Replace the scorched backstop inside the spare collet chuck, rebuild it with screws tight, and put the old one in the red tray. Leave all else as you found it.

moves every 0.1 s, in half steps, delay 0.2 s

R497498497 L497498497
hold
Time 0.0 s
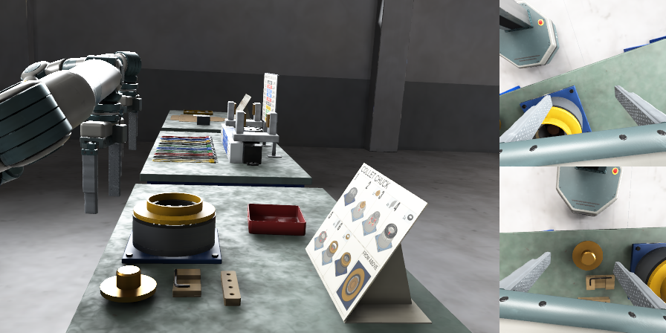C512 R429581506500600500506500600128e425529422 L408577631500600500506500600128e331526662

L497498500
hold
L497500503499500499500
L497500503497498497500
L498502504496498496500
L497502506496498496500
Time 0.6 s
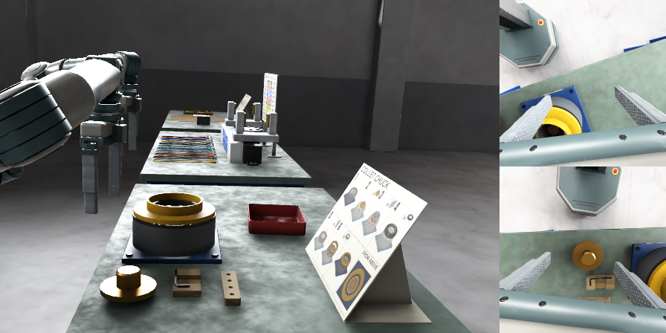C512 R429581506500600500506500600128e425529422 L408577632500600499506501600128e331527663

L497504506496498496500
L498506507496498496500
L498508507495498494500
L500508508493498493500
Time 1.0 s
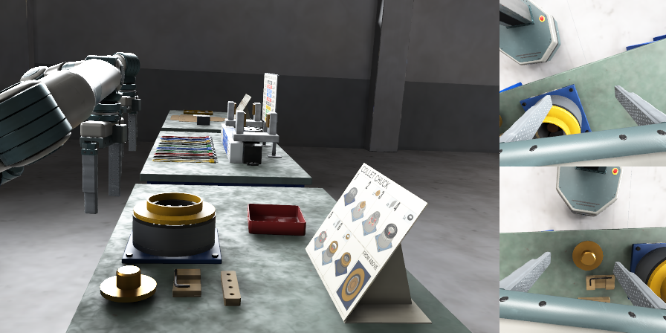C512 R429581506500600500506500600128e425529422 L408578633503600497504503600128e329530664

L501508507493498493500
L501510507492498494500
L503510506492498494500e498540515
L505512506490500493500e498550518
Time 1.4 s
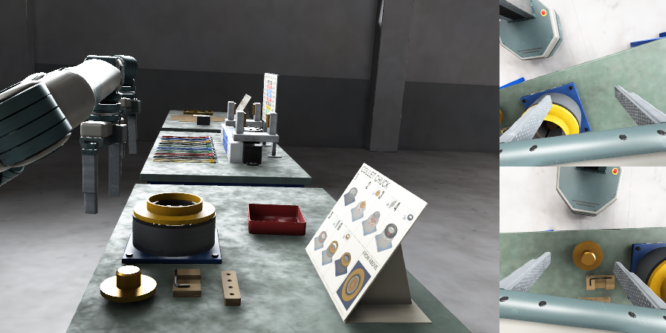C512 R429581506500600500506500600128e425529422 L409580635507599493503507600128e327535666

L508512503492500491500e501552518
L511514503492500491500e502550517
L511514500491500490500e508550514
L516514499491502490500e509554516
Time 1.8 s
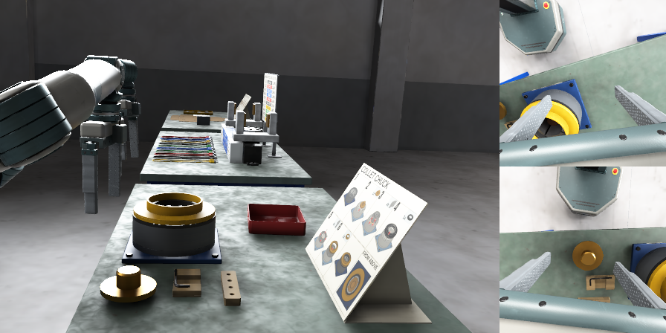C512 R429581506500600500506500600128e425529422 L410582636511598487504513599128e326543669

L519514497491502490500e514554515
L521512494491504490500e518552513
L525512488491504490500e524556514
L527510486491506490500e531554513
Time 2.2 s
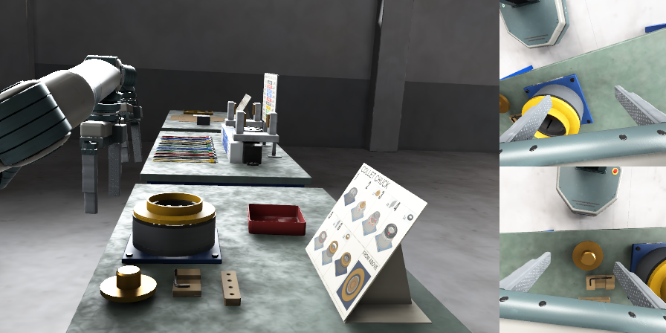C512 R429581506500600500506500600128e425529422 L413585636517597481505518598128e327551672

L529510481492506491500e535550511
L532508479492506491500e539550510
R499500499 L532508473492506491500e542546507
L535506467493508493500e549540506
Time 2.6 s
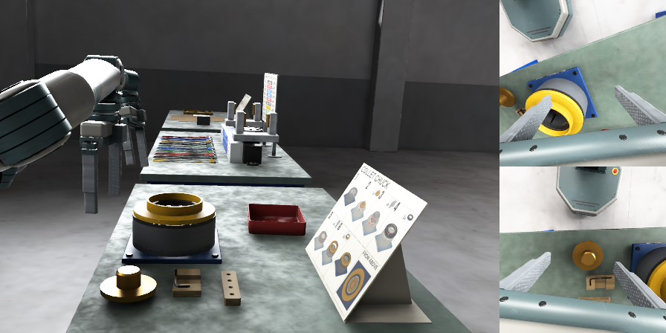C512 R429581506500600500506500600128e425529422 L418587634522594475510524597128e330560674

L534504463493508495500e554536505
L533502456494508497500e558530504
L532500452494506497500e561524501
L530498447496506498500e562518500
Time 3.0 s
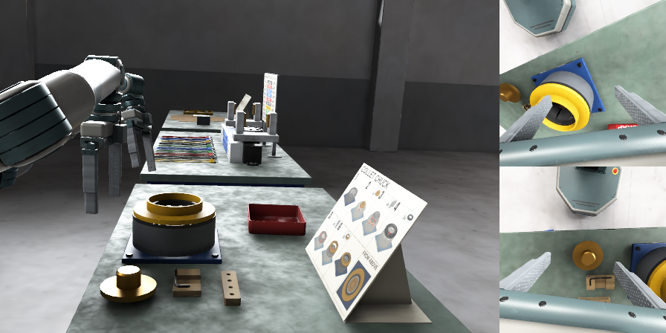C512 R429581506500600500506500600128e425529422 L424589629524592470515528595128e338568675

L526496446497506500500
L525494444499508501500
Re501504501 L521494443501508504500e567498493
L518492443501506504500
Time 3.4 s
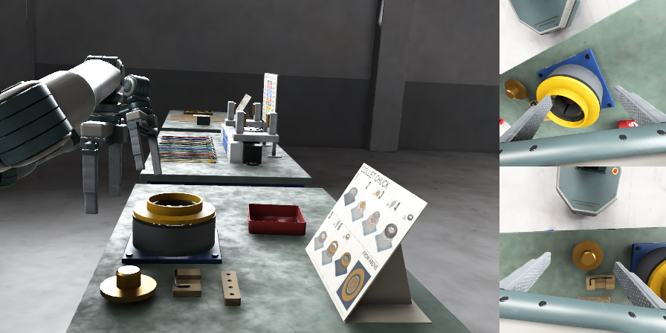C512 R429582506500600500506500600128e425529422 L430589620523591467518530594128e348571675

L517490441503506506500
L515488440504506507500e567474484
L511490447505506509500e559470484
L505490452507504510500e547466486
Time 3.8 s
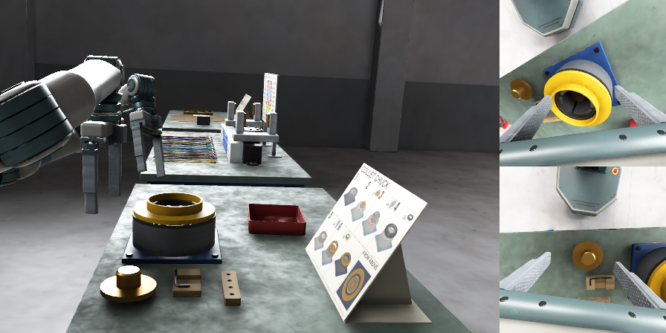C512 R429581506500600500506500600128e425530422 L433588611519592467521529593128e359571673

L502490458508504509500e543462485
L500488462508502509500e543460482
L497488465511502509500e536454483
L494488470511500509500e532452481
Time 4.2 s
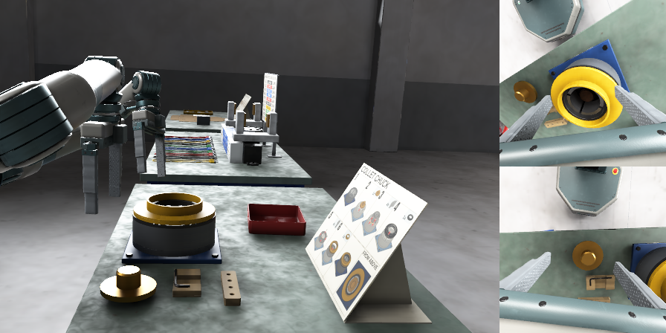C512 R429582506500600500506500600128e425530422 L435587603513594470522527594128e368565671

L494488476511500509500e526448481
L492486480511498509500e522450482
L492486483512498508500e519450482
L491486487514496506500e516452482
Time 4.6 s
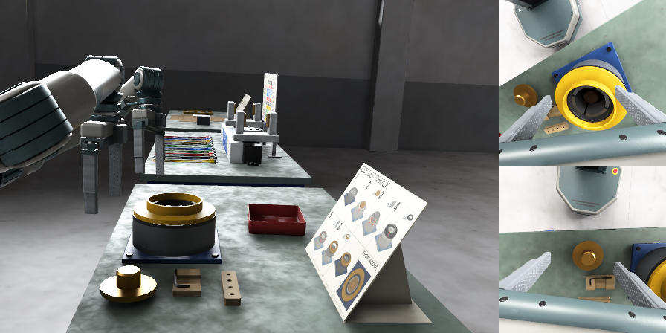C512 R429581506500600500506500600128e425530422 L434585598508597476521522595128e374557668

L491486490514494506500e509450483
L489484494513494505500e506452483
L489484497513494505500e504454483
L489484500513494505500e502456485
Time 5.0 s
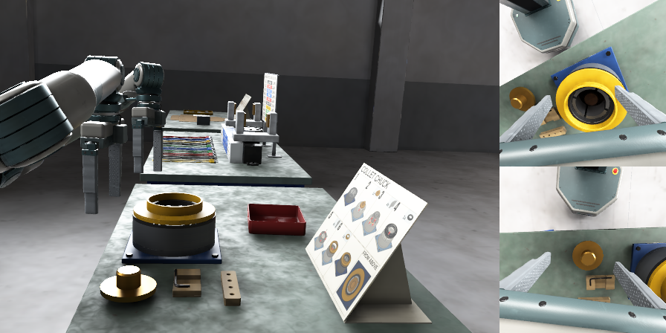C512 R429582506500600500506500600128e425529422 L433583596504599484518515597128e376549665

L490484501511492503500e499458484
L491484502511492503500e498460486
L490486504510492502500e496464487
L490488504508494503500e496466487
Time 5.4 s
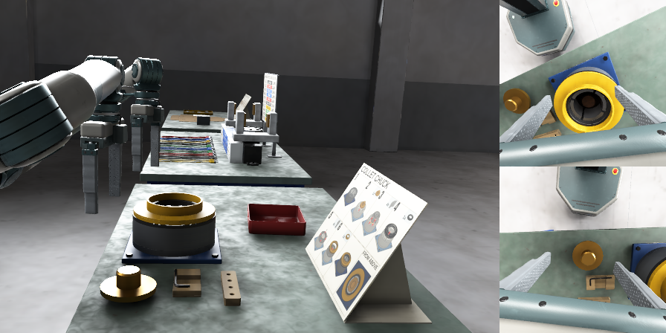C512 R429582506500600500506500600128e425529423 L432581596502600491513509599128e376541662

L490488504508494503500e495468488
L490488504507494502500e495472488
L493488504507494502500e496476490
L493490504506496500500e496482493
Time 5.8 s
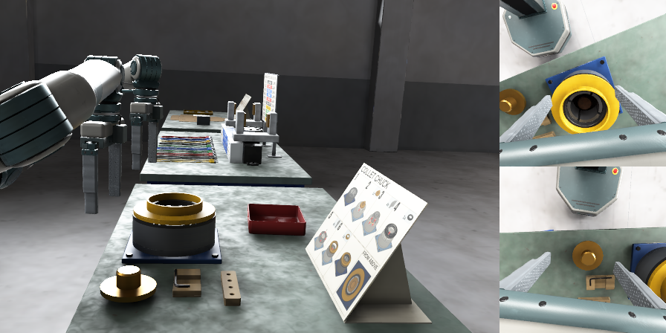C512 R429582506500600500506500600128e425529423 L430579597501600496509504599128e375535660

L494492503504496502500e499486493
L494494503e497488494
L496496501503498500500e500494497
Le501496499
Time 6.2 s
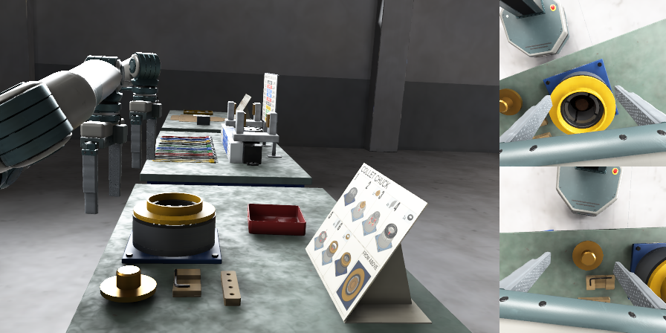C512 R429582506500600500506500600128e425529423 L430578598500600499506501600128e374531659

hold
hold
hold
hold
hold
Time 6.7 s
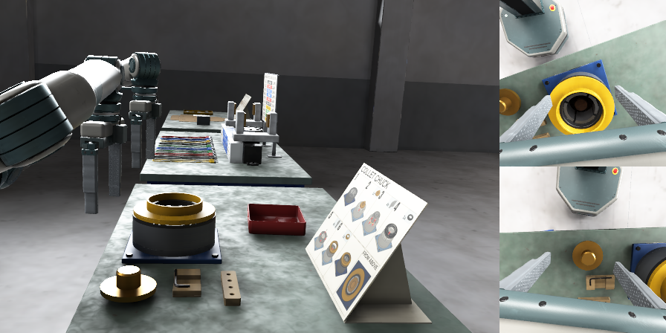C512 R429582506500600500506500600128e425529423 L430578599500600500506500600128e373530659

L496496496
L496494496
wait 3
B500501500
B501506500
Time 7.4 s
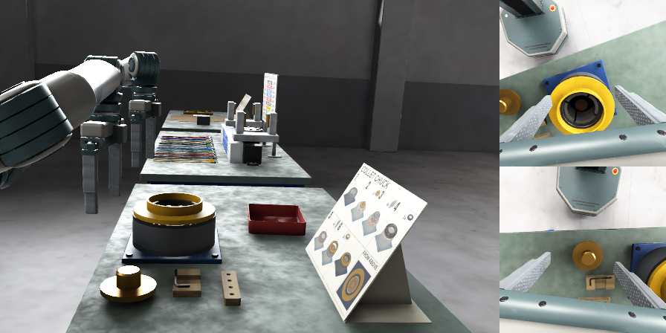C512 R429582506500600500506500600128e425529423 L429577598500600500506500600128e373530659

B502515500
B503526500
B505536500
B506544500
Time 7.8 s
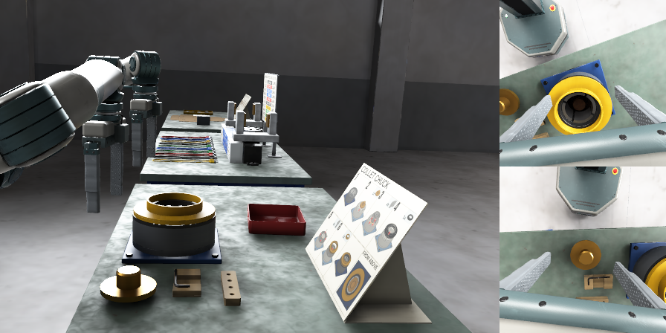C512 R429581509500600500506500600128e426529425 L430577602500600500506500600128e374530661

B507551500
B507558500
B508563500
B509566501
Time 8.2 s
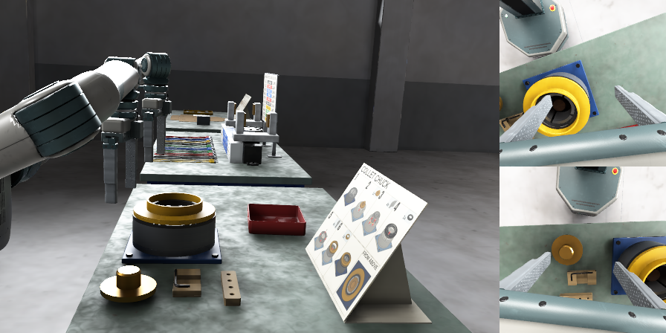C512 R433582529500600500506500600128e429529443 L434577622500600500506500600128e377530679

B509567501
B509567500
B508565500
B508562500
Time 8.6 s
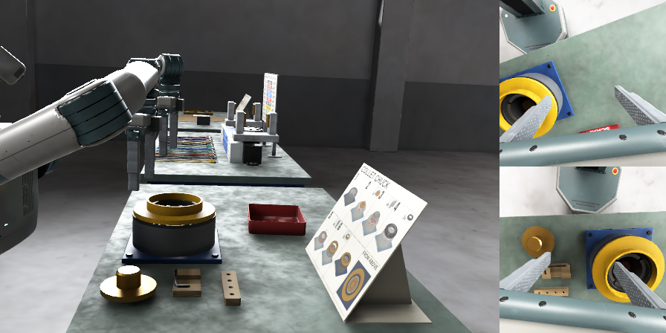C512 R439582558500600500506500600128e435529471 L439577651500600500506500600128e382530707

B507557500
B507550500
B506542501
B505534501
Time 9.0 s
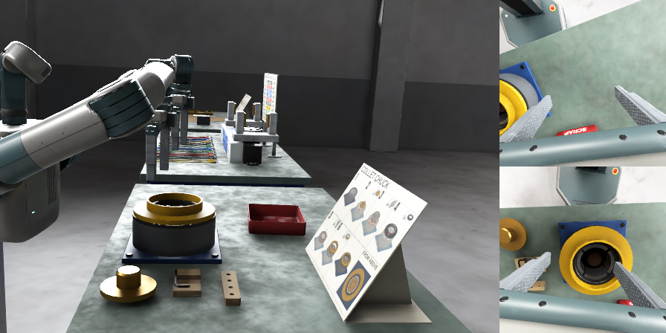C512 R443582584500600500506500600128e440529497 L444577676500600500506500600128e387530733

B503524500
B501514500
hold
hold
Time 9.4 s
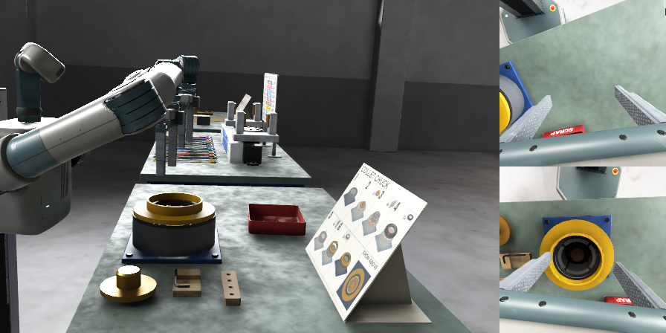C512 R446582597500600500506500600128e443529512 L446577690500600500506500600128e390530748

R497498497
hold
hold
hold
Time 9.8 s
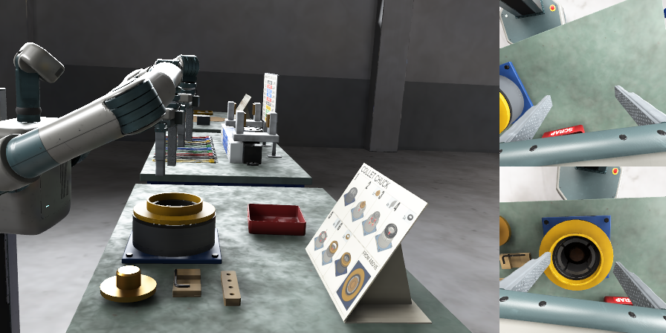C512 R446581596500600500506500600128e443529513 L446577689500600500506500600128e390530750

hold
hold
hold
hold
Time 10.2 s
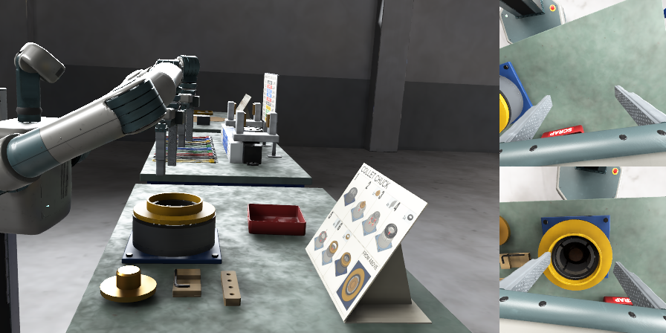C512 R446581597500600500506500600128e443529514 L446577690500600500506500600128e390530750

hold
R502506496500524500474 L505504485500522500460
R506514492500548500500 L510510469500544500460
R512520489500566500500 L516514458500560500460
R513520488500572500500 L516516455500566500460
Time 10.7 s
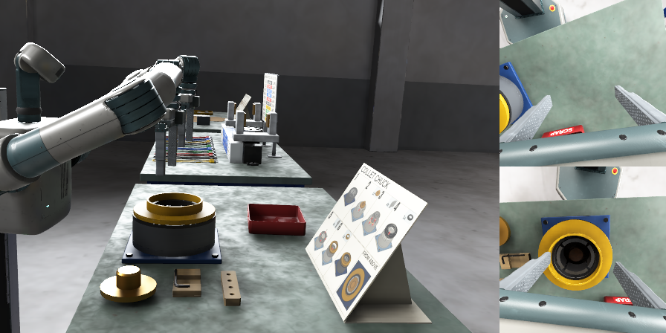C512 R446582597500600500508500600120e443529514 L446577689500600500508500600117e390530750

R512520489500574500500e489486488 L517516457500568500460e538492479
R510520491501574499500e488484490 L514518457500568500472e536492477
R512520489501574499500e488484490 L516516455499566499500e536492477
R512520489501572499500 L516516455499566499500
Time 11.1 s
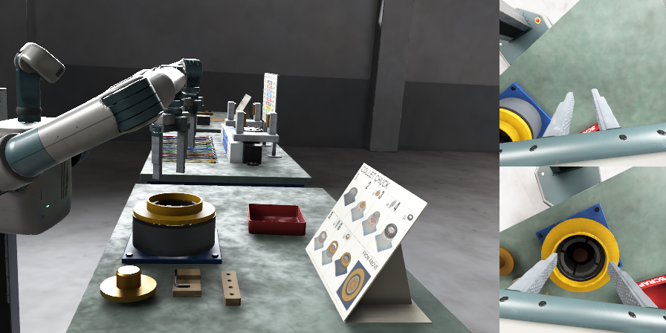C512 R448585595499600500548501588102e441528512 L450580682499600500544500590036e397529746

R513520488500572500500 L517516457499566499500
R512520489500572500500 L517516457500568500500
R512520489500572500500 L517516457500568500500
R510518491500568500500 L516516455500566500500e541498473
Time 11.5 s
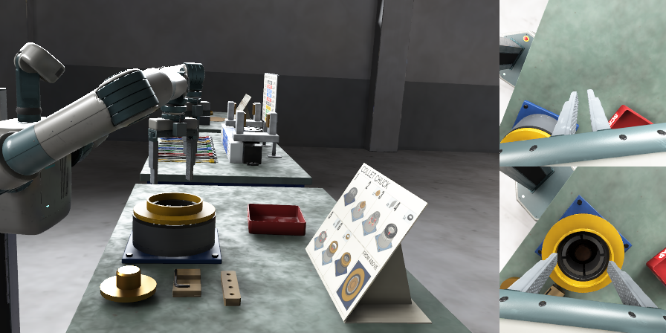C512 R451589594500600500580500560102e439525510 L453583675500600500576500566020e403528743

R506512492500548500500 L516516455500566500500e538496473
R502506496 L514514460499562499500
R500502497500508497500 L510510472499544499500
R499500499 L505504485
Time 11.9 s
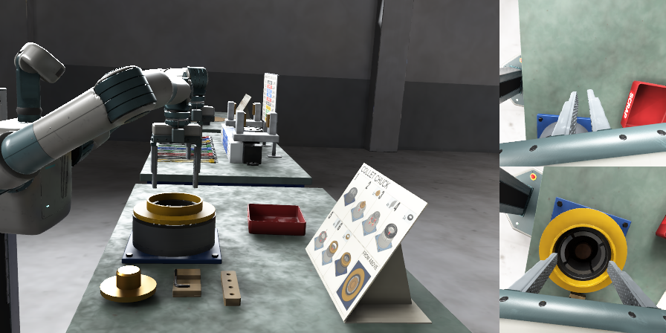C512 R453593593499600500597501524102e438524509 L456586668499600500595500531020e410528738

hold
R497498500500500500500 L497498497
hold
hold
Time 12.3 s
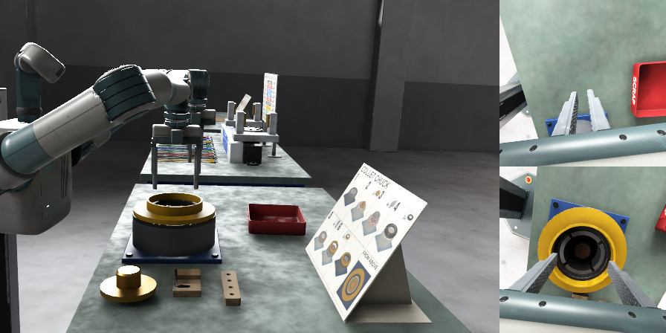C512 R453593593500600500598500520102e438523509 L458588665500600500599500512020e413528736

R497498497500484500500
R497498497500466500500
R497498497500454500500e509516498
R497500497500452500500
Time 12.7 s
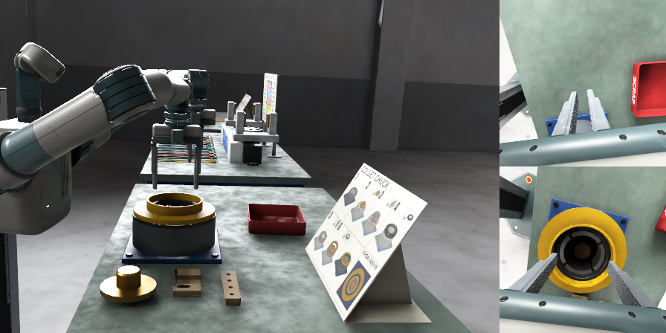C512 R453593593500600500598500522102e438523509 L457588665500600500599500512020e413528737

R499500499500452500500
R499500499500452500500
R499500499500452500500
R499498499500450500500
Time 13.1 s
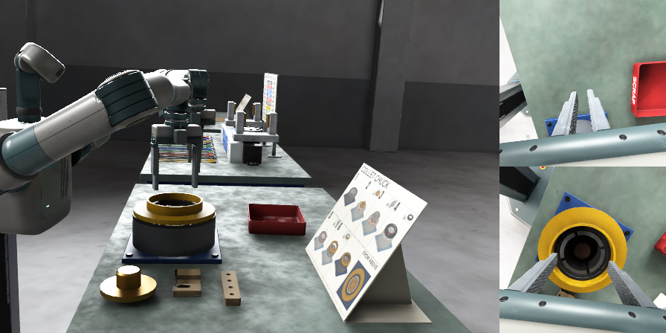C512 R453593593500600500588500548102e439526509 L457588665500600500599500512020e413528737

R496498498500450500500
R496500498500452500500e508516500
R496500498500452500500
R499500499500452500500
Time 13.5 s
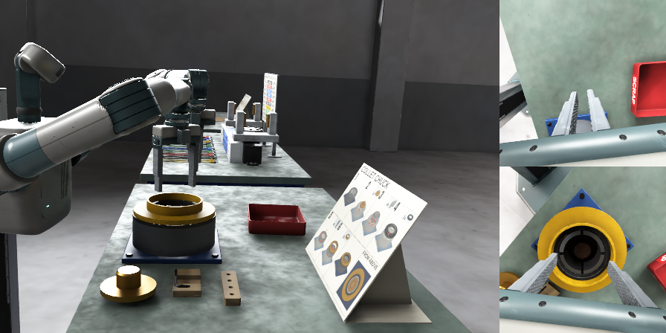C512 R453593592500600500570500571102e441530509 L457588665500600500599500512020e413528737

R499500499500452500500
R499500499500452500500
R497500497500452500500
R497500497500450500500
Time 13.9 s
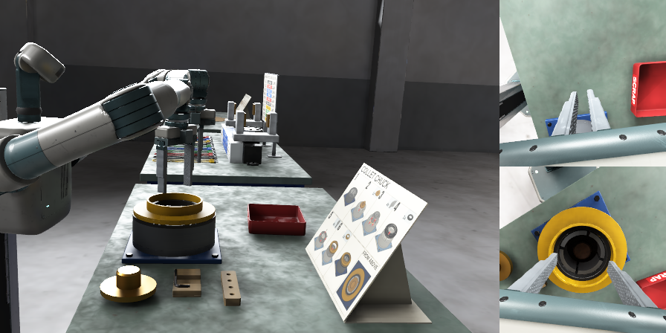C512 R453593593500600500547500588102e443532509 L457588665500600500599500512020e413528737

R497498497500450500500
R499498499500452500500e507514502
R499498499500452500500
R499504499500454500500
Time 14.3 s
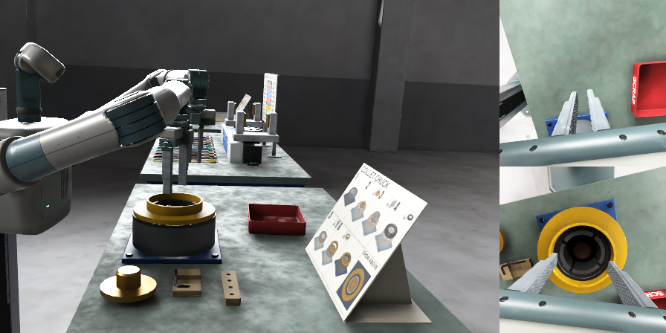C512 R453594592500600500519500598102e444536509 L457588665500600500599500512020e413528737

R496522498500464500500
R496542498500478500500
R497550497
R499548499
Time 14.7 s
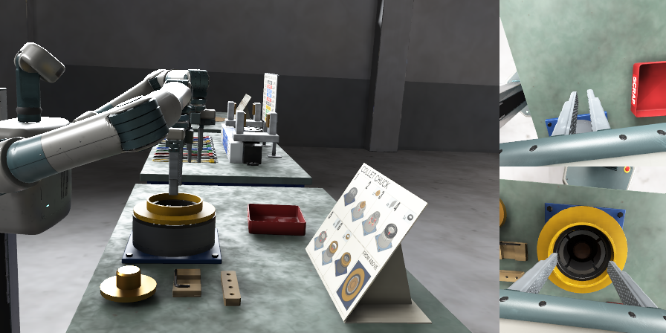C512 R453595592500600500492500600102e446539509 L457588665500600500599500512020e413528737

R499536499
R499524499
R497512497
R497504497500500500526 L499498493500504500500
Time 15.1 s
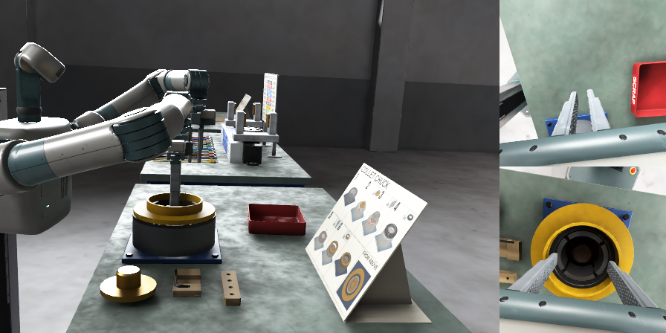C512 R453603592500600500488500599102e447544509 L457588665500600500599500512020e413528737

R497502497 L503504470500524500500
R499502499 L511512444500546500500
R499500501 L516520420501564499500
R497494500 L518522410500572500500e568496435
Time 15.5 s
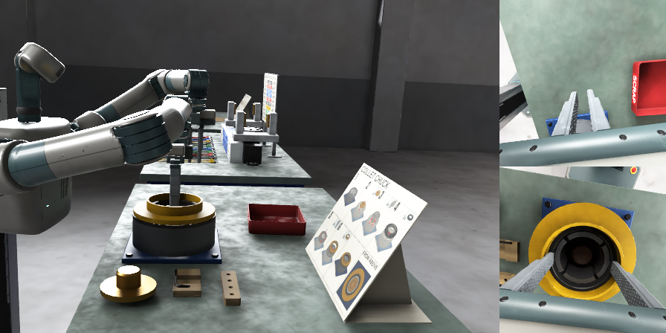C512 R453605592500600499488501599123e448545508 L458588663500600500600500508020e414528736

R499468499e493480498 L518522407500576500500e568498432
R500442489 L518522407500578500500e567502431
R509430451501506499500 L518522407499578499500e567508428
R517442406501512499500 L515522407499576499500e565512426
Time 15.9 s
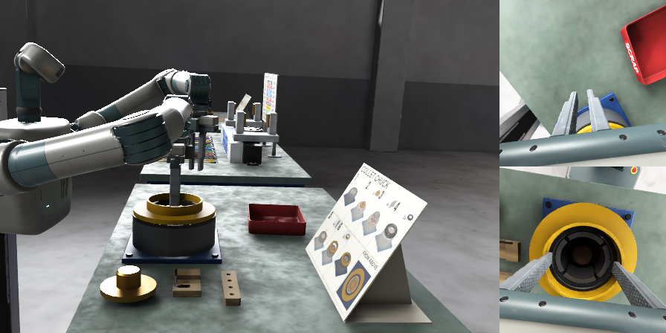C512 R453604592499600499488501599123e447545509 L461592649500600500595500469020e424527726

R524468364501516499500 L517522406499576499500e564516425
R529488343500516500500 L517520403499576499500e563520423
R531498336500518500500 L518522404500576500500e560522420
R531502336500518500500 L519522409500576500500e556524422
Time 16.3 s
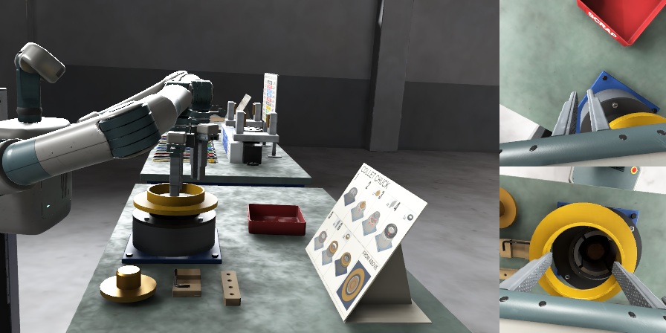C512 R456595580500600500493500600123e442541497 L464596634500600500571500430020e435528713

R531502336500518500500 L516524417499572499500e550526424
R532506337500518500500 L513522428499562499500e541526435
R531510338497518500500 L508516452499540499500e527520459
R532516340497518500500 L502508476
